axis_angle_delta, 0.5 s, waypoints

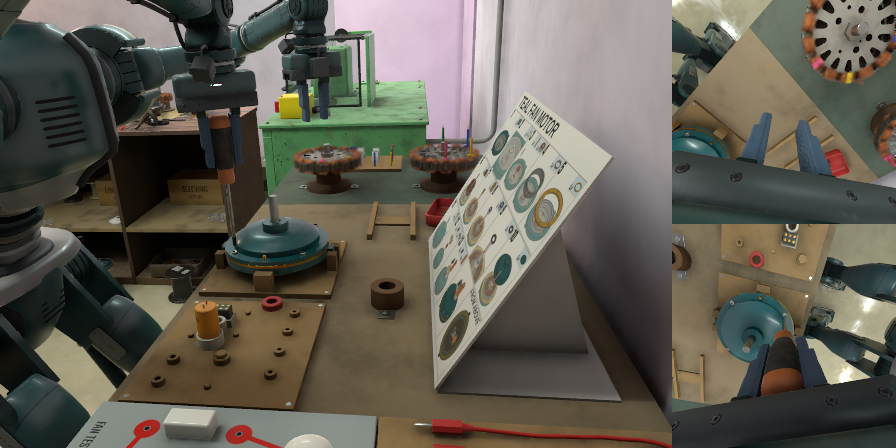R 333 -2 197, 0 -1 -100, -90 -44 0, 29. L 408 349 196, 0 0 -100, 82 58 0, 30. Base. Camera 616 -746 386, -15 92 -36, 99 14 -5

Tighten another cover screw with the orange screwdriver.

right position: -0.3 9.3 1.3; rotation: 0.00 0.00 1.00 17.5; gripper: 0.0
left position: -0.1 0.0 0.0; rotation: 0.65 -0.37 0.66 0.2
base: 0.0 0.0 0.0
